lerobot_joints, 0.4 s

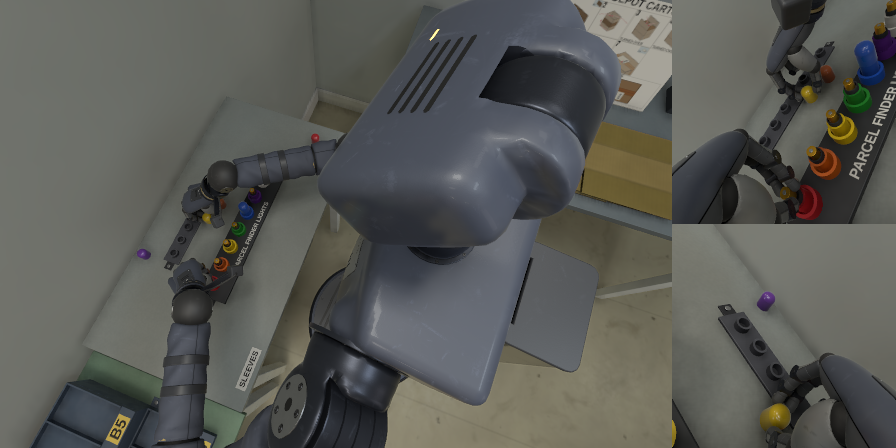R joints 29 9 -45 78 19 -58 12, 569 0 886, 0 0 -100, 87 50 1, 21, tips 15 30 123, 24 67 125, 6 66 125, -9 40 58, -21 40 53. L joints 32 50 -66 116 25 -55 44, 453 153 929, 0 0 -100, -91 42 0, 4, tips 14 -36 124, 24 -54 125, 6 -57 125, -10 -43 56, -22 -41 51. Torso joints 854. Base. Camera 96 153 1777, 14 -31 -94, -90 -44 0
{"right_j1.pos": 29.5, "right_j2.pos": 8.7, "right_j3.pos": -44.6, "right_j4.pos": 78.0, "right_j5.pos": 18.7, "right_j6.pos": -57.5, "right_j7.pos": 12.4, "right_grip.pos": 22, "right_thumb_x.pos": 15.3, "right_thumb_y.pos": 30.0, "right_thumb_z.pos": 123.4, "right_index_x.pos": 23.8, "right_index_y.pos": 66.5, "right_index_z.pos": 124.9, "right_middle_x.pos": 6.0, "right_middle_y.pos": 65.8, "right_middle_z.pos": 124.6, "right_ring_x.pos": -9.5, "right_ring_y.pos": 39.9, "right_ring_z.pos": 58.3, "right_little_x.pos": -21.4, "right_little_y.pos": 40.4, "right_little_z.pos": 52.6, "left_j1.pos": 32.3, "left_j2.pos": 50.3, "left_j3.pos": -65.7, "left_j4.pos": 115.6, "left_j5.pos": 24.7, "left_j6.pos": -54.8, "left_j7.pos": 43.6, "left_grip.pos": 4, "left_thumb_x.pos": 13.9, "left_thumb_y.pos": -36.4, "left_thumb_z.pos": 123.6, "left_index_x.pos": 23.9, "left_index_y.pos": -53.8, "left_index_z.pos": 125.3, "left_middle_x.pos": 5.7, "left_middle_y.pos": -56.9, "left_middle_z.pos": 124.8, "left_ring_x.pos": -10.3, "left_ring_y.pos": -43.1, "left_ring_z.pos": 55.9, "left_little_x.pos": -21.9, "left_little_y.pos": -41.5, "left_little_z.pos": 50.7, "t1.pos": 854.1, "forward.pos": 0.0, "left.pos": 0.0, "turn_left.pos": 0.0}

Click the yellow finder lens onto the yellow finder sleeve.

{"right_j1.pos": 29.4, "right_j2.pos": 8.6, "right_j3.pos": -44.7, "right_j4.pos": 77.6, "right_j5.pos": 18.7, "right_j6.pos": -57.2, "right_j7.pos": 12.4, "right_grip.pos": 5, "right_thumb_x.pos": 16.3, "right_thumb_y.pos": 39.8, "right_thumb_z.pos": 120.4, "right_index_x.pos": 22.8, "right_index_y.pos": 61.5, "right_index_z.pos": 123.8, "right_middle_x.pos": 6.0, "right_middle_y.pos": 61.1, "right_middle_z.pos": 123.0, "right_ring_x.pos": -9.6, "right_ring_y.pos": 42.1, "right_ring_z.pos": 57.2, "right_little_x.pos": -21.4, "right_little_y.pos": 41.5, "right_little_z.pos": 51.5, "left_j1.pos": 32.2, "left_j2.pos": 50.3, "left_j3.pos": -65.8, "left_j4.pos": 115.5, "left_j5.pos": 24.7, "left_j6.pos": -54.7, "left_j7.pos": 43.5, "left_grip.pos": 9, "left_thumb_x.pos": 13.9, "left_thumb_y.pos": -33.2, "left_thumb_z.pos": 123.7, "left_index_x.pos": 24.2, "left_index_y.pos": -56.9, "left_index_z.pos": 125.1, "left_middle_x.pos": 5.7, "left_middle_y.pos": -59.9, "left_middle_z.pos": 125.0, "left_ring_x.pos": -10.4, "left_ring_y.pos": -43.4, "left_ring_z.pos": 55.7, "left_little_x.pos": -21.3, "left_little_y.pos": -41.0, "left_little_z.pos": 51.5, "t1.pos": 854.0, "forward.pos": 0.0, "left.pos": 0.0, "turn_left.pos": 0.0}
